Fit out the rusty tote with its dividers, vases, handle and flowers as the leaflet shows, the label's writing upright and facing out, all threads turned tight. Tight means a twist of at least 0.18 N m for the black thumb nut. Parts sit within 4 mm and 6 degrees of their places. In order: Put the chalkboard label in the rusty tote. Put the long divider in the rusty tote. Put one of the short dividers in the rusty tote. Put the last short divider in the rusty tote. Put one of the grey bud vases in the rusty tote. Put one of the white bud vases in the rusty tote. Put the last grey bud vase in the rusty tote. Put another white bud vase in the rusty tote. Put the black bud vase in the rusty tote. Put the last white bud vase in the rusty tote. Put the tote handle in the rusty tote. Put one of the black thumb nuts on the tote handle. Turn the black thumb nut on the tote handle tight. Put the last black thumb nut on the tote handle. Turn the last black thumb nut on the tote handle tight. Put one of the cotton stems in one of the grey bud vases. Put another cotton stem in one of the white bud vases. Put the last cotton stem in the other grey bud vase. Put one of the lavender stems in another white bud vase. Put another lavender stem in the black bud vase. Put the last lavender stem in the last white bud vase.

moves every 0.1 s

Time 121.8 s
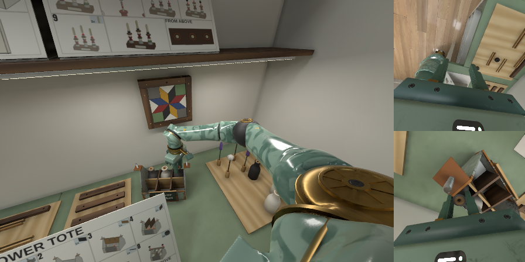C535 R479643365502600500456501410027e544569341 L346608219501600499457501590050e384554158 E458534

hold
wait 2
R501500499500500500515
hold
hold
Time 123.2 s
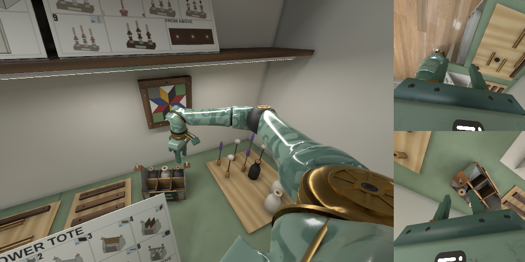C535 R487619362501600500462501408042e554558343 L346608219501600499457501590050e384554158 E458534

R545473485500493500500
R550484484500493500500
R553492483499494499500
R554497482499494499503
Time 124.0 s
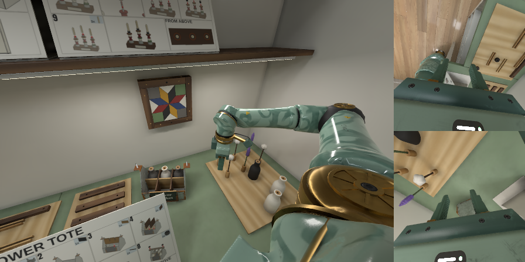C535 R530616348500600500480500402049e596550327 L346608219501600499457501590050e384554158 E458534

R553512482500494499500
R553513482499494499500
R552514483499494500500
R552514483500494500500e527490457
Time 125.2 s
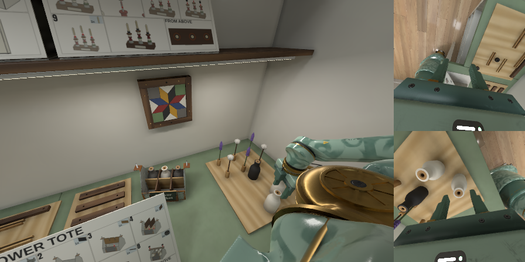C535 R586633329500600500504500400049e623536283 L346608219501600499457501590050e384554158 E458534

R505502499500499500500
R502501499
hold
hold
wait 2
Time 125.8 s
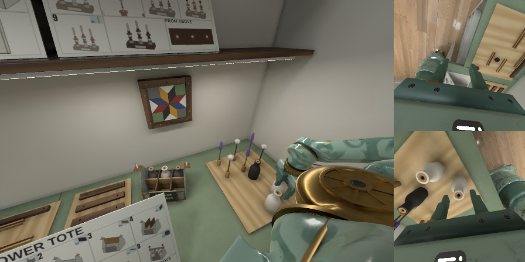C535 R587634329500600500505500400049e623536282 L346608219501600499457501590050e384554158 E458534

hold
R500500501
hold
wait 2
R497510501
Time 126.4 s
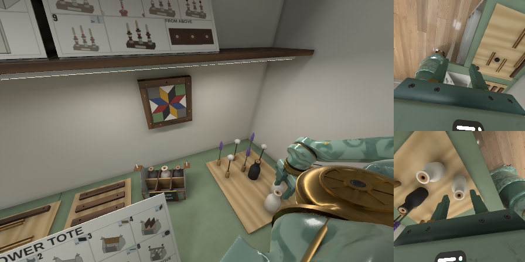C535 R587634329500600500505500400049e623536282 L346608219501600499457501590050e384554158 E458534

R495520502
R496519502
R499512501500500499500
R500506499
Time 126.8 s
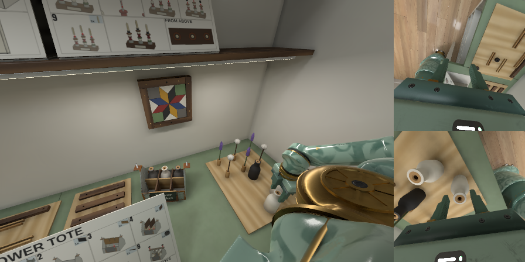C535 R585641330500600500505500400049e622539288 L346608219501600499457501590050e384554158 E458534

R501503499500501500500
R500501500
hold
R500500500
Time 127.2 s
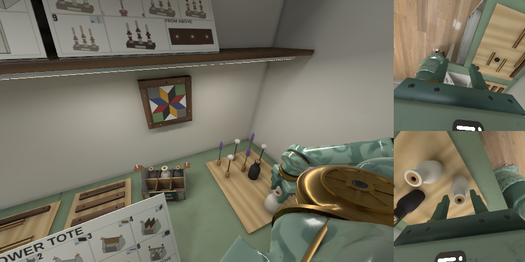C535 R585642330500600500504500400049e622539288 L346608219500600499457501590050e384554158 E458534

R500500500500499500474
hold
R500500500500500500500
R500500500500501500493
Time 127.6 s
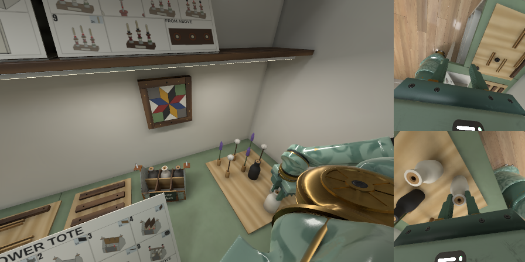C535 R585642330500600500504500400027e622540289 L346608219501600499457501590050e384554158 E458534

hold
hold
R499486500e502497491
R494472501500499500504e503492487
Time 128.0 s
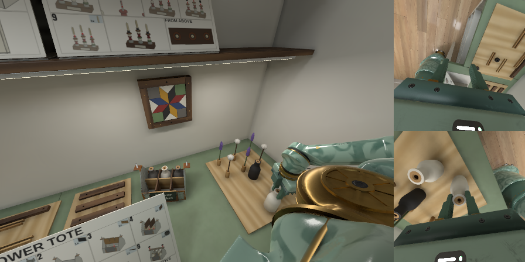C535 R585638330501600500504500400027e622539287 L346608219500600499457501590050e384554158 E458534

R479465502e499493498
R464465505e497497510
R455468507
R451471506
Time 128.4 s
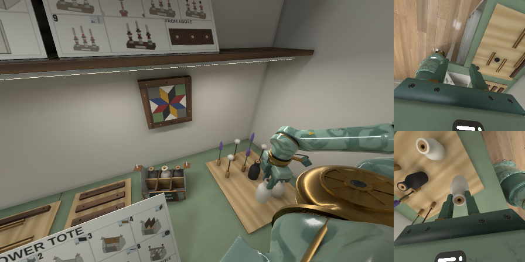C535 R569624332501600500505500400027e621537290 L346608219500600499457501590050e384554158 E458534

R450475504
R449478503
R447481503500500501500
R446483503
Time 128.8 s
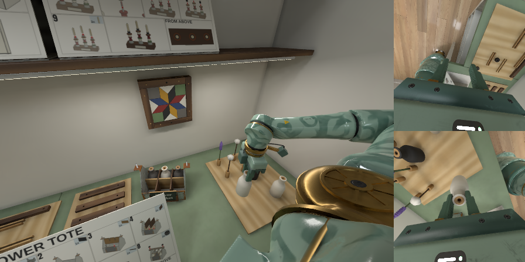C535 R547615333501600500505500400027e614541306 L346608219500600499457501590050e384554158 E458534

R445485502
R446486501
R446485501500500501500
R446485502
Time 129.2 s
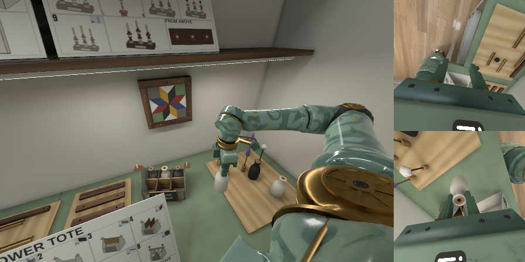C535 R524608334501600500505500400027e598549325 L346608219500600499457501590050e384554158 E458534

R445486502e449509536
R445488502
R446489503
R446490503500499501500
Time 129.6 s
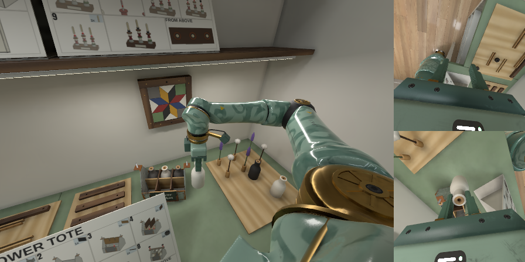C535 R501603335501600500505500400027e575551339 L346608219500600499457501590050e384554158 E458534

R446492504
R445495504
R445498505
R445499507500499501500
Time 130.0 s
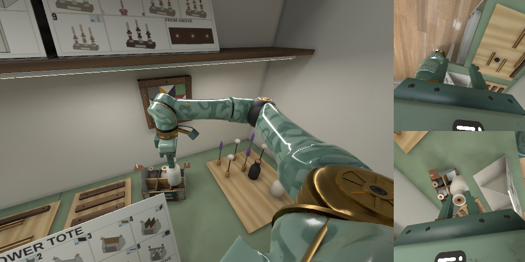C535 R477602337501600500506500400027e551552344 L346608219500600499457501590050e384554158 E458534

R446502510
R448505512
R455508514501499500500
R464510514
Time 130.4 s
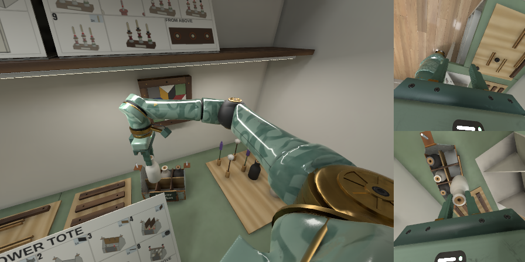C535 R456604342502600500507500400027e529552342 L346608219500600499457501590050e384554158 E458534

R476508511
R488505507501500501500
R496502504
R499501502
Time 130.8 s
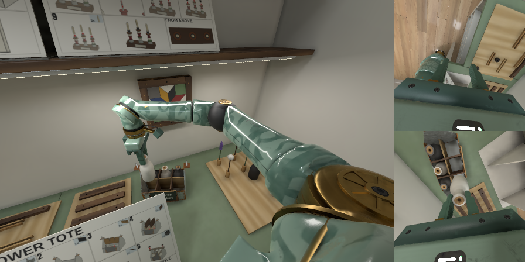C535 R450606345501600501507500400027e522552340 L346608219500600499457501590050e384554158 E458534

hold
R500499500
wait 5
R501499499
hold
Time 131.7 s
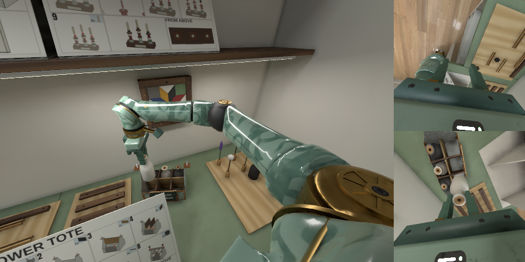C535 R450606345501600501507501400027e522552340 L346608219501600499457501590050e384554158 E458534

hold
hold
R498509501
R496519501
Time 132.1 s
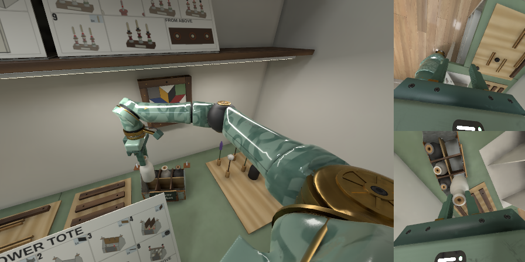C535 R449609345501600501507500400027e521553340 L346608219500600499457501590050e384554158 E458534

R495523501501500499500
R495522501
R496521500
R498519501500500500500
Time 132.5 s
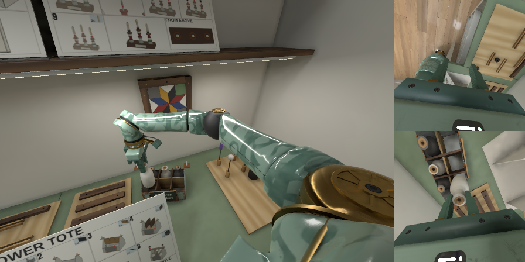C535 R448619346502600501507501400027e518558338 L346608219501600499457501590050e384554158 E458534

R499517501
R500516500
R500520499
R501525499e499518495
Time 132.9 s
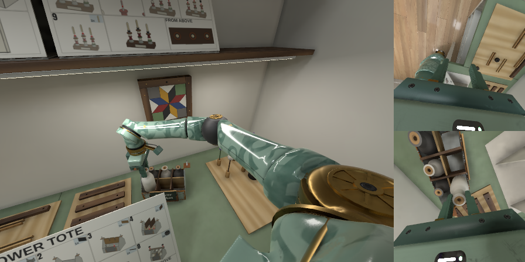C535 R447628346502600501507501400027e517563337 L346608219501600499457501590050e384554158 E458534

R501528500
R501528500
R501525499
R501521500
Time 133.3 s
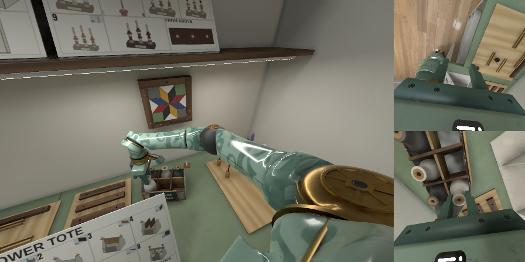C535 R447640346502600501507501400027e516570334 L346608219501600499457501590050e384554158 E458534

R501515500
R500508500
R500504499
hold
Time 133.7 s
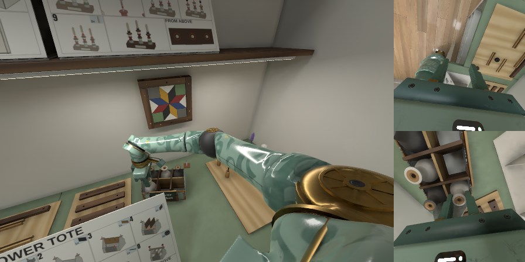C535 R447643346502600501507501400027e516573333 L346608219501600499457501590050e384554158 E458534

hold
R501502500
hold
hold
R500499500
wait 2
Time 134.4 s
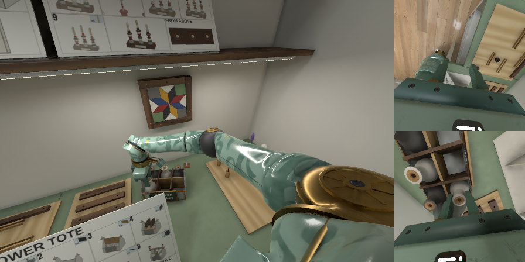C535 R447643346502600501507501400027e516573333 L346608219501600499457501590050e384554158 E458534

hold
R501500499500500500514
hold
R500499500
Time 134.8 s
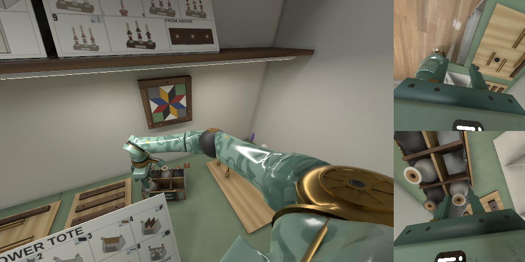C535 R447643346502600501507501400041e516573333 L346608219501600499457501590050e384554158 E458534

R500491500
R501480499
R506470496
R513464491
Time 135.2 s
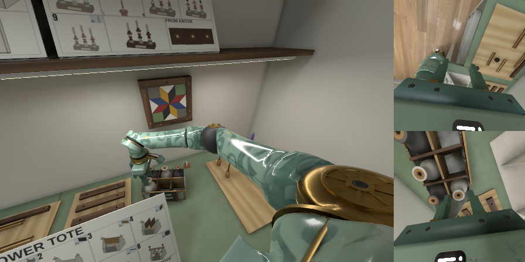C535 R448635345502600501507501400041e518569335 L346608219501600499457501590050e384554158 E458534

R526467488
R539473489
R548480493
R553486497499501500500
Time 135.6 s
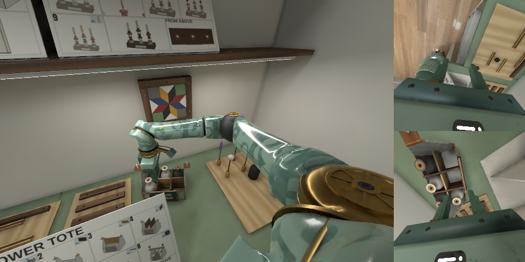C535 R463624341502600502507502400041e534563342 L346608219501600499457501590050e384554158 E458534

R554491500
R555494502
R555496504
R555498505500500499505
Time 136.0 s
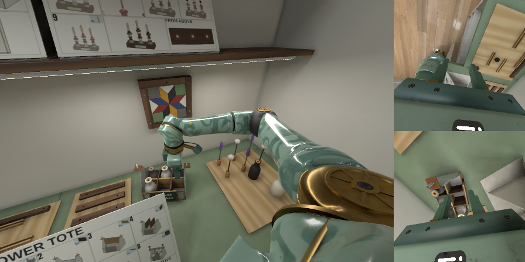C535 R486621342501600501506501400041e557560343 L346608219501600499457501590050e384554158 E458534

R555500507
R555501508499501500503
R554501509499501500500
R554502509
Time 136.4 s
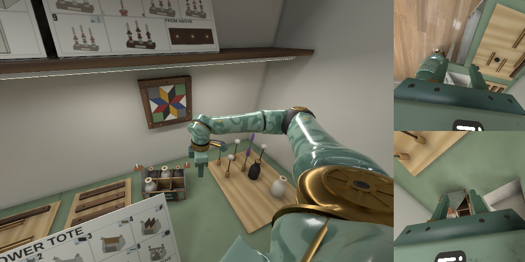C535 R506621345501600501506501400049e580556337 L346608219501600499457501590050e384554158 E458534

R554503510
R553504511
R552504512
R553505513
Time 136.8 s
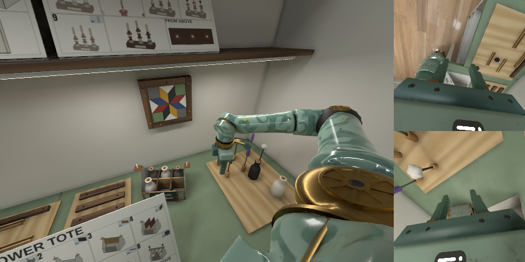C535 R531623350501600500506500400049e597551326 L346608219501600499457501590050e384554158 E458534

R553505514
R552506514
R551507516
R550508517
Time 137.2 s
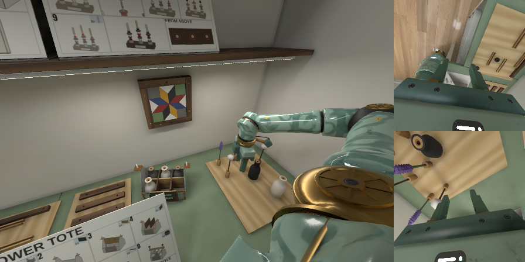C535 R554625357501600500505500400049e607545316 L346608219501600499457501590050e384554158 E458534

R549508519501501500500
R549509521
R543511523
R535512525
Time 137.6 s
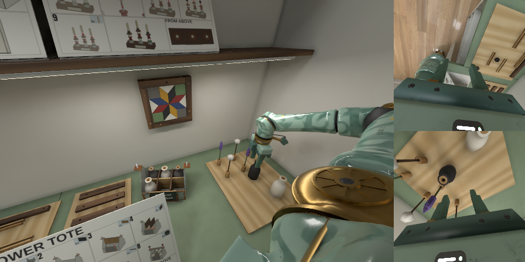C535 R574630366500600500504500400049e610542312 L346608219501600499457501590050e384554158 E458534

R523510522
R513507515
R505504508
R502501504
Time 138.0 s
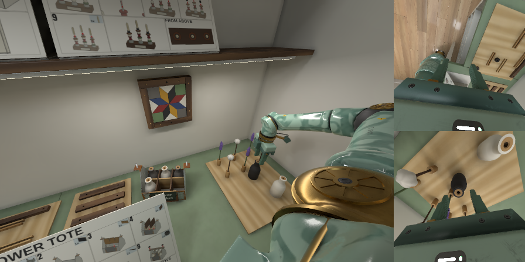C535 R581633373500600500504500400049e608544315 L346608219501600499457501590050e384554158 E458534

R501500502
hold
hold
hold
hold
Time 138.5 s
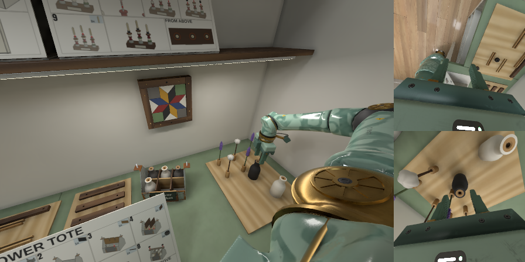C535 R581633373500600501504501400049e608545315 L346608219501600499457501590050e384554158 E458534

R500511499499500500500
R500521498
R500520499
R500512500
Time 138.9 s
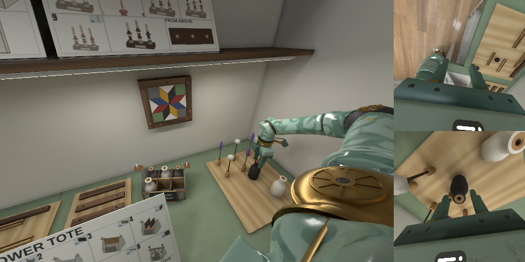C535 R581640373500600499505499400049e606546317 L346608219501600499457501590050e384554158 E458534

R500506500
R500503499
hold
hold
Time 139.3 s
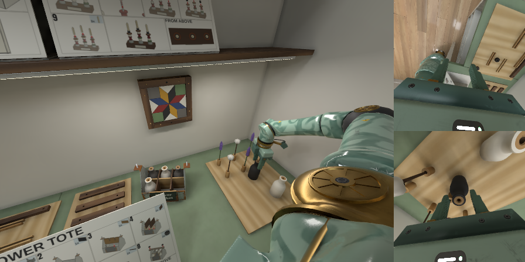C535 R581642373500600500504500400049e606547318 L346608219501600499457501590050e384554158 E458534

R500500500500500500473
hold
hold
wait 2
R501499500500500500493
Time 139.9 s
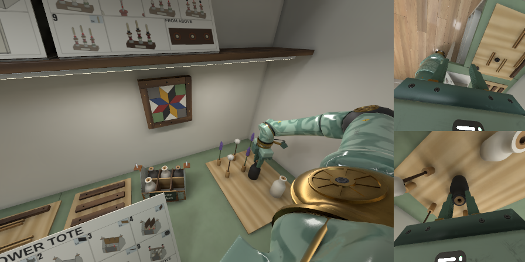C535 R581642373500600500504500400027e606547318 L346608219501600499457501590050e384554158 E458534

hold
R500499500500500500504
hold
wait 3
R500486498
